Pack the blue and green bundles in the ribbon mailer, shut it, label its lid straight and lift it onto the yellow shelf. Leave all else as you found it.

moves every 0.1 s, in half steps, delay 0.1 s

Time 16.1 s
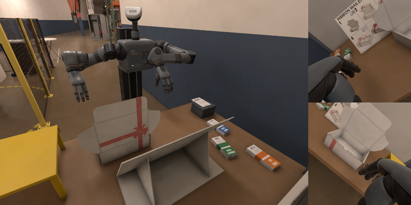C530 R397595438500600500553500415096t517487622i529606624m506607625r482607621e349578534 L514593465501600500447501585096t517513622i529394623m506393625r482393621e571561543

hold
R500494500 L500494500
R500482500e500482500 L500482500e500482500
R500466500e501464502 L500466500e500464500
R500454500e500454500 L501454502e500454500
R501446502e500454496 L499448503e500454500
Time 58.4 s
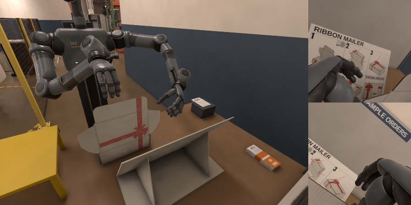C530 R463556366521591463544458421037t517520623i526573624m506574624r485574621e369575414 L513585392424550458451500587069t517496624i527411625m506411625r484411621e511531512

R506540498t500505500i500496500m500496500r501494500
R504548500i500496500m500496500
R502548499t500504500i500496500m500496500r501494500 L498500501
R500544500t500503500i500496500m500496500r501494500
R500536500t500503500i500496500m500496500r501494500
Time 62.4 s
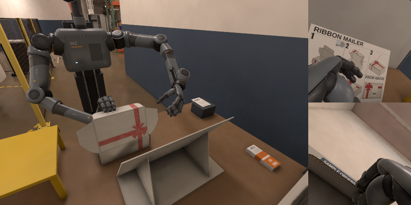C530 R455586382549495413498400504000t517538623i524552623m506553623r487552620e346590423 L513585392424550458451500587069t517496624i527411625m506411625r484411621e511532512

R507522488
R507520488
hold
Rt505526488m500490495r500497499
hold
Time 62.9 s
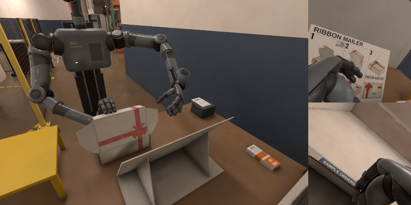C530 R456587381549494413497400505000t517538622i524553624m506554624r487553620e348589423 L513584393424550458451500587069t517496624i527411625m506411625r484411621e511532512

Rt504520492i499487495m500492497r500497499 Lt500498500i500503500m500503500r500503500
R505510492508500505500t501507498i500495498m500497499r500499499 Lt500492500i499508500m500508500r501508500
R506502491513500506500t500499500i500501500m500501500r500501500 Lt500499500i500501500m500501500r501506500
R505494492517500508500t500499500 Lt500494500i500503500m500501500r500505500
R502488496518500510500t500498500i500501500m500502500r500501500 Lt500499500i500502500m500502500
R502482499519500511500t500498500i500501500m500502500r500502499 Lt500496500i500505500m500505500r500504500
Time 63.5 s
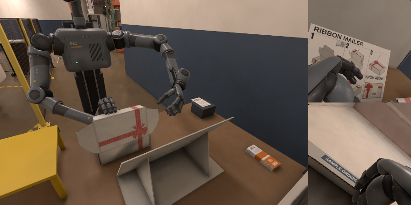C530 R456587380549501413500400499002t517537623i524556625m506556624r487555620e346590423 L513585392424550458451500587061t517492624i527415625m506414625r484418621e511532512

R501478497522500512500t500494500i501506500m500506500r500505500 Lt500496500i500505500m500505500
R503474493523500514500t500489500i501513499m500512499r499513500 Lt500496500m500504500
R506470487526500514500t500484500i502520498m500518499r498519500e491500501 Lt500499500i500501500m500501500
R508468483529500515500t500484501i502520499m500517500r498517499 Lt500491499i500505499m500503499
R507466486530500517500i501510501m500510501r499513500 Lt500499500i500501500m500501500
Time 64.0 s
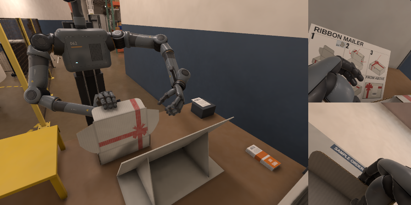C530 R457581379547525416512403478026t517526623i526569624m506569623r485569621e342590424 L513585392424550458451500587049t517487624i526421625m506420625r485421621e511532512

R493470512519500511500r500504501 Lt500495500i500503500m500502500
R477472534509500503500 Lt500502500i500498500m500500501
R459476536511496498500i500499500 Lt500502500
R446480523518492495500i500499500r500499500 Li500498500m500499500
R436490496529486493500
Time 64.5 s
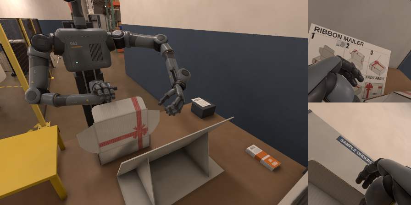C530 R453574383546543422520410462047t517515624i526579625m506579624r485579621e338593428 L513585392424550458451500587045t517484624i526423624m506422625r485421621e511532512

R432498472538482490500e418484505
R432502461543482489500e413474499
R431502459544482491500e414466496
R433504462544480491500e413456494
R433504462543480489500e412442492
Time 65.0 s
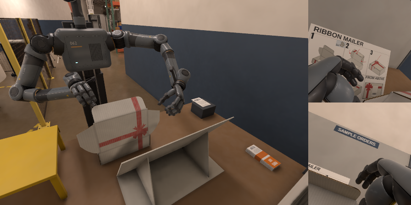C530 R436574377561562450522427435047t517515624i526578625m506579624r485579621e316588429 L513585392424550458452500587047t517485624i526422624m506421625r485421621e511532512

R434504460543480489500
R438506459544480491500
R452512455544480491500
R469516448544480491500
R492522439545480492500
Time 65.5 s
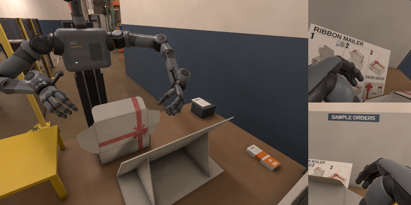C530 R419576367573568491531456416047t517515624i526578625m506579624r485579621e294567425 L513585392424550458452500587047t517485624i526422624m506421625r485421621e511532512

R508526435542482492500
R510520449532488494500
R506512468519494497500
R505508482511496498500
R510510489509494499500
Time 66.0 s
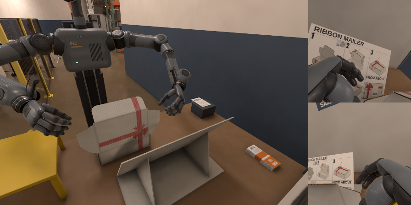C530 R420581354576560523541482411047t517515624i526578625m506579624r485579621e296543410 L513585392424550458451500587047t517485624i526422624m506421625r485421621e511531512

R508510483512494500500
R511510481511496498500
R514512484511496498500
R506510480512496500500
R499506465515496497500
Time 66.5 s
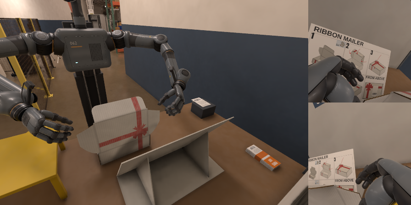C530 R423583351577555533545490411047t517515624i526578625m506579624r485579621e304529402 L513585392424550458451500587047t517485624i526422624m506421625r485421621e511532512

R504514462519492497500e570450469
R505514475
R503506491506498501500
R498502501
hold
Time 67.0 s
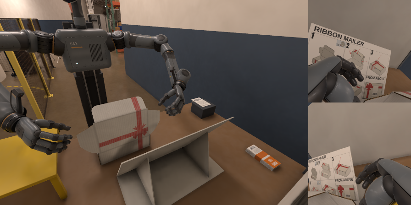C530 R424585343576550542549499413047t517515624i526578625m506579624r485579621e317519396 L513585392424550458451500587047t517485624i526422624m506421625r485421621e511532512

hold
hold
hold
R500502500
L500500500
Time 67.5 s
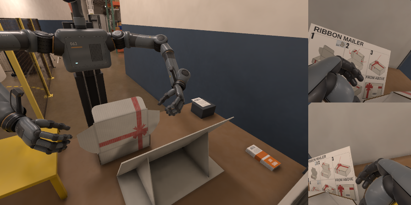C530 R423585344576550542549499413047t517515624i526578625m506579624r485579621e317519396 L513585392424550458451500587047t517485624i526422624m506421625r485421621e511532512

hold
hold
R514510507t500502500i500498500m500498500r500498500 L487510494t500497500i500502500m500502500r500502500
R527518516t500505500i500495500m500495500r500495500 L472520490t500495500i500505500m500505500r500505500
R531522518 L465524487t500495500m500505500
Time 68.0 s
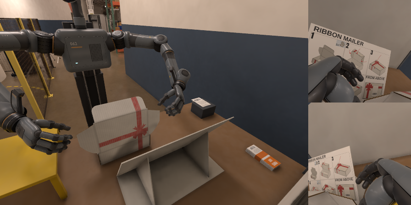C530 R424586344576550542549499413046t517515624i526578625m506579624r485578621e318519396 L512586391424550458451500587046t517484624i526422625m506421625r485422621e511532512

R531522515t500505500i500495500m500495500r500495500 L467522486t500496500i500505500m500505500r500505500
R530522517500502500500t500504500i500495500m500495500r500495500 L468522487t500496500i500504500m500505500r500505500
R526518514t500504500i500495500m500495500r500495500 L474520488499500498500t500496500i500504500m500505500r500505500
R515510509t500505500i500495500m500495500r500495500 L484510494t500496500i500504500m500505500r500505500
Rt500505500i500495500m500495500r500495500 L494504499t500496500i500504500m500505500r500505500
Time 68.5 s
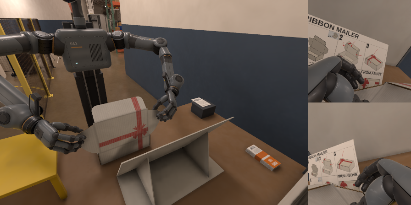C530 R433592349576550542548499412031t517522624i526570625m506570624r485570621e320527395 L504592388424550458452500588032t517478624i526429624m506430625r485430621e510537510

Rt500505500i500495500m500495500r500495500 Lt500496500i500504500m500505500r500505500
Rt500505500i500495500m500495500r500495500 Lt500496500i500504500m500505500r500505500
Rt500505500i500495500m500495500r500495500 Lt500496500i500504500m500505500r500505500
R500500500t500506500i500495500m500495500r500495500 Lt500496500i500504500m500505500r500505500
Rt500506500i499495500m500495500r500494500 Lt500495500i500505500m500505500r500505500
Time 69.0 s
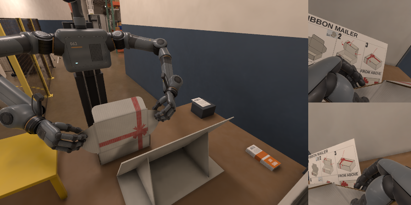C530 R433592349576550542548499412016t517530624i525562625m506563624r486563621e320527395 L503593388425550458452501587019t517472624i525435625m506437625r486437621e510538510

Rt500506500i499495500m500495500r500494500 Lt500495500i500505500m500506500r500505500
Rt500506500i499494500m500495500r501494500 Lt500495500i500505500m500506500r500506500
Rt500506500i499494500m500495500r501494500 Lt500495500i500505500m500506500r500506500
Rt500506500m500495500 Lt500495500i500505500m500505500r500505500
Rt501506498i500497499m500499500r500498499 Lt500495500i500505500
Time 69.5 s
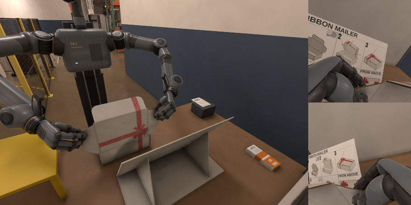C530 R433592349576550541548499412001t517537624i524555625m506555625r487555622e320527395 L503592388425550458452501587004t517465624i524443625m506446625r487446621e510538510

Rt502513495i500494497m500499498r500497498 L498500501t500498499i500501500m500502499
Rt502520491i499490495m500497497r500496498 Lt501491497i500503499m500503498r500503499
R503500501499506498500t502520491m500496497 L497502502498496501500t502484494i500506497m500506497r500504498
R499500503499510498500t502520492i499488495m500494498r500497499e469538515 L496500505498492501500t502480492i499509496m500507496
R505500518501506502500m500495498 L495500508500490500500
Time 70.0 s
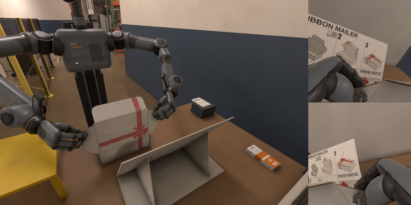C530 R434592349577550540547499412000t516539623i524554625m506554624r487553621e319530395 L503593388425550457451501587000t517463624i524447624m506447625r487448621e510538511

R513502527503504501500 L494500506501488502500m500508496
R501498513500510500500r500497499 L493500504501488502500t502481493
R492498505500522500500e467654567 L482502505501482502500m500507497
R490498506499532498500e483658580 L477502508501474502500
R490498514501538497500e504646588 L473502513501468502500
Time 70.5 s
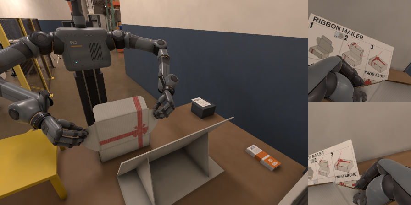C530 R434592352580551532537500407000t516539623i524553625m506554624r487553621e309555405 L503592389431550447440501580000t517462623i524447624m506448625r487448621e510541518

R493498519501540497500e522626590 L473504513498464501500
R500500522501542497500e539610587 L476504511498462501500
R505500523501542497500t504520493r500495498e553594582 L475504509499460503500
R511500524501540497500 L474504507499460503500
R513500525501540497500 L472504504499460503500
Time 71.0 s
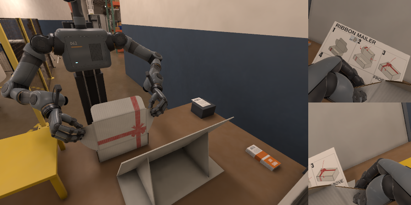C530 R431592356586551501501499400000t516540623i524553625m506554624r487555622e315586428 L498592393453550428417501555000t517461623i524447624m506447625r487448621e501565530

R515500524501540497500 L471504500499460503500e448572486
R518500524501540497500 L470504498499460503500t503482493i499510496m500508496
R521500522502534499500e562526541 L471504495501468502500
R523500521502524499500 L472504494501476502500
R524502518501520497500 L473504491498480501500
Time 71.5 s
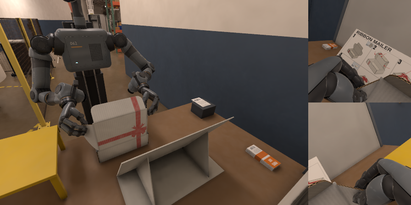C530 R433592360581550470466499406000t516540624i524554625m506554624r487553621e332599444 L494592394481550416402501522000t518461623i524446624m506448625r487450620e488583527

R525502517501518497500 L472504490498482501500
R522504519499516498500e531506511 L470506493498486501500
R519506521499512498500e517502504 L469508496498488501500
R516510528498510497500e502500499 L468512502497490499500t501483493
R512514530495508496500e495500503 L467518507497494499500
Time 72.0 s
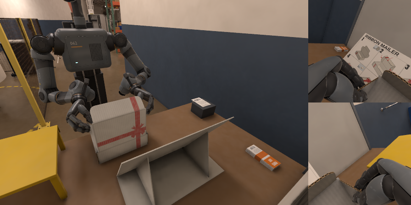C530 R435592364575550456450499414000t517540624i524556625m506554624r487551620e339601448 L490592394498549413400501504000t518461623i524445625m506447625r487451620e480589522

R509520532495504496500e491504515 L465524513496498500500
R506526534495500496500e485504521 L465530516494500499500
R504532536496496498500 L468536516496502500500t501482493m500509496
R503536531498494497500e482504531 L470542517496504500500
R503540527498494497500t502517493m500493497r500499500e484504534 L474546515496506500500
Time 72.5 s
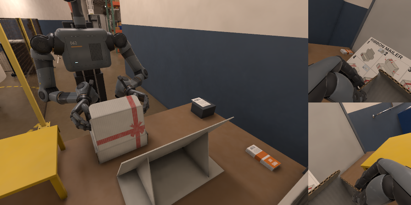C530 R433596372573544447443495418000t517541624i524558626m506556625r487551620e335602453 L484596400506544410400505496000t518460623i524443625m506445626r487450620e475593526

R505542526496494498500 L477548512498506501500
R506542520497492499500 L481548507498506501500
R506538513499492498500 L486546504498508501500e477510524
R505536511499490498500r500498499 L491542504500512500500e471512528
R502536511497486499500 L493540507500512500500e472508530
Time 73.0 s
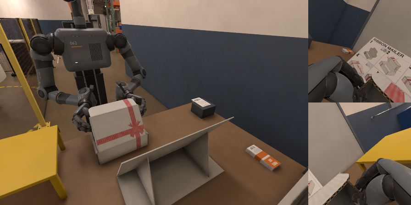C530 R430604378575539446444493418000t517541623i524558626m506556625r487550620e329602459 L481603405506538408400508496001t517461623i524442625m506444627r487450620e471594534

R503528508 L496532505500510500500e482502521
Le495500510
hold
L501514494505506504500
hold
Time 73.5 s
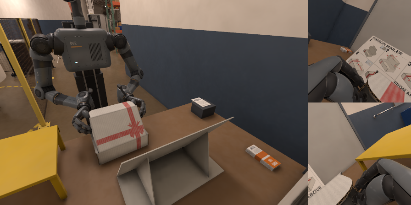C530 R428608379577537448447491416000t517540624i524558626m506555625r487549620e325601460 L480608407504536407400510500002t517462623i524442625m506444627r487451620e466596538

Lt503482494i499512496m500509496
Lt501492497i500505498m500504498
Lt499500500i500499500m500499500
Lt499501500r500499500
Lt499501500i500499500m500498500r500497500
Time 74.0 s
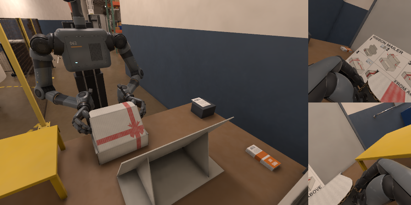C530 R428608379577537448447492416000t517539624i524557626m506555625r487549620e325601460 L480608407503537407400509501005t517464623i525441625m506444626r487451620e466596538

L500506496501504502500t500501500i500499500m500497500r500496500
Lt500503500i500497500m500496500r500495500
Lt500510500i501492499m500489499r499486501
Lt499517499i501486498m500486498r498481501
Lt500518500i502482499m500486499r498479501
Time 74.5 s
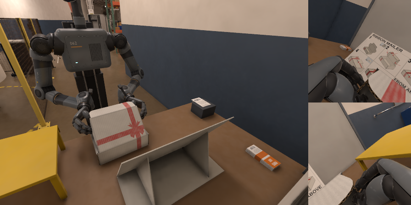C530 R429608379577537448447492415000t517539624i524557626m506555625r487549620e325601460 L479609407501537407400508503020t517471624i525435625m506435626r486440620e467595538

Lt500518500i502484500m500483499
Lt500517500i501485500m500483499r498483500
Ri499483493 Lt500518500i501485500m500482500r498483500
Lt500516500i501486500m500483500r498480500
Lt500510500i501490500m500489500
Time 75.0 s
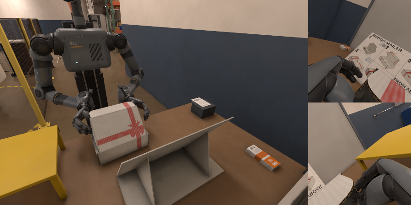C530 R429608379577537448447492415000t517539624i524557626m506555625r487549620e325601460 L479609407500537407400508503075t517500624i528408625m506409625r484411621e467595538

Lt500503500
hold
L503492508e489502509
L507480519e477504524
L516476528501502502500e487498535
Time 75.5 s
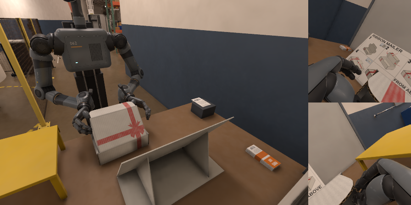C530 R429608379577537448447492415000t517539624i524557625m506554625r487549620e325601460 L480608408500537407400508503088t517505624i528401624m506401624r483401621e466596539

L526478533502504503500
L541486538504508507500
L555496538508512512500e523470550
L555490519510518515500e539464532
L548478493511522517500
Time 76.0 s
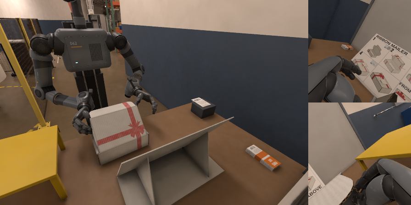C530 R429608379577537448447492415000t517539624i524557625m506554625r487549620e325601460 L490604418490541409401501511088t517505624i528401625m506401624r483401621e468591550

L537468469514522517500
L528464456515522519500
L524462449516524521500
L521462448516524521500
L515468450516524521500
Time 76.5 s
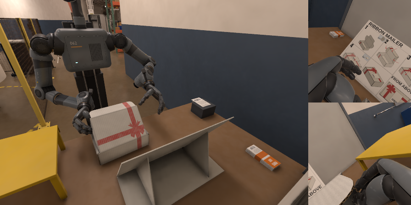C530 R429608379577537448447492415000t517539624i524557625m506554625r487549620e325601460 L497594408463547420407480531088t517505624i528401625m506401624r483401621e491575545

L508476450516524521500
L491492449515522519500e544436439
L473510451515522519500e529458434
L461522451516524521500
L456528447516524521500
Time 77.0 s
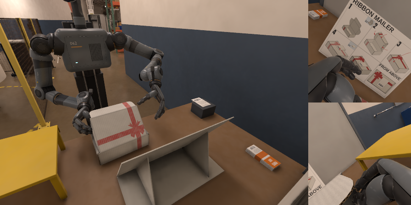C530 R429608379577537448447492415000t517539624i524557625m506554625r487549620e325601460 L494592394438547437422459546088t517505624i528401625m506401624r483401621e505557529

L457536444514520517500
L460544442511516514500
L469548444508512509500
L478548447505508504500
L486546464
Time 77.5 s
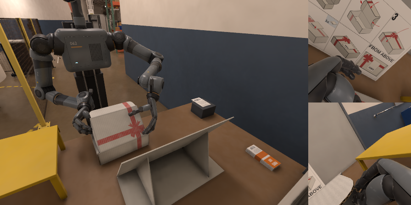C530 R429608379577537448447492415000t517539624i524557625m506554625r487549620e325601460 L483603380422543453437444553088t517505624i528401625m506401624r483401621e504559508

L489540479501500502500
L492532495
L494522506
L497514507
hold
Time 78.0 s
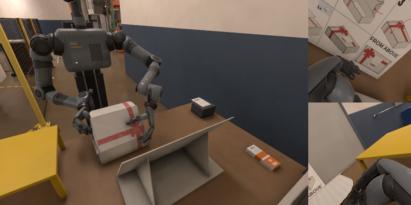C530 R429608379577537448447492415000t517539624i524557625m506554625r487549620e325601460 L480611377422542454438443554088t517505624i528401625m506401624r483401621e500563502

hold
hold
Rt501512496i499489496m500497499 L502504506
R509504503t500503499i500497499m500499499 L500506512500498500500
Rt500499500i500501500m500501500r500501500 L501504509500496500500
R509504503500496500500t500499500i500501500m500502500r500502500
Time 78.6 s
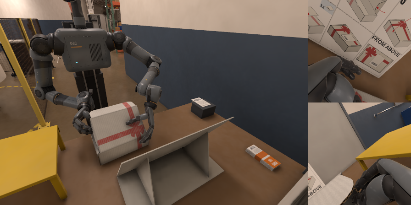C530 R429608379577537449447492415002t517538624i524558626m506555625r487549620e325601460 L480612378422542453437443553088t517505624i528401625m506401624r483401621e500564504

R507502500t500498500i500502500m500502500r500503500
Rt500498500i500502500m500503500r500503500
R504498500t500493500i501505499m500507500r499509501
R501496502t500489500i501511499m500511500r499511500
R490490514t500488500i501513498m500512500r499515501 Lr500499500
